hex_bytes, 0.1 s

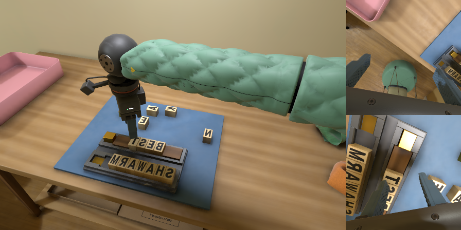R -111 423 435, 0 100 -1, -34 1 94, 54. L -436 180 423, 0 100 0, 99 0 15, 110. Camera 1305, 1 66 75, 100 -1 0

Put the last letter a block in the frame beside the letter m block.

70C8BD80C7FA7F95F78318007FF800800800800000
